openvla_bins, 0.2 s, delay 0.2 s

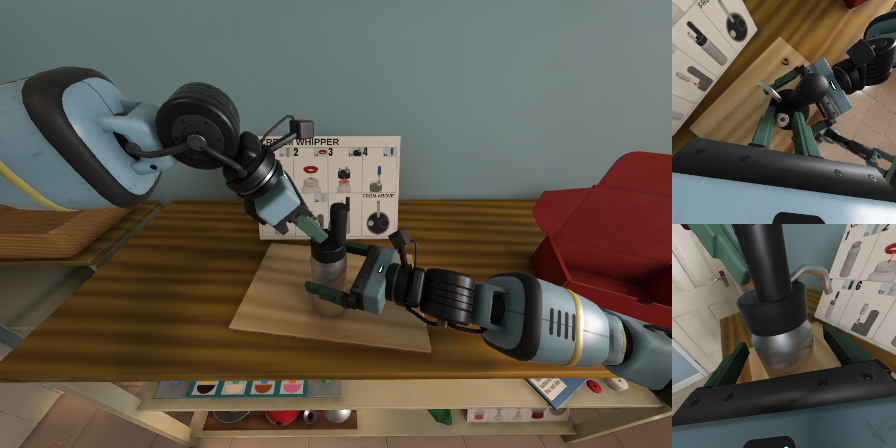R -16 79 432, -89 -14 44, 43 -57 70, 104. L -34 8 377, 50 53 68, 38 57 -72, 25. Base. Head 0 38. Camera 464, 0 -79 -61

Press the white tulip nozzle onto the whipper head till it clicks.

128 128 128 128 128 128 241 126 126 126 128 128 128 59 128 128 128 128 128
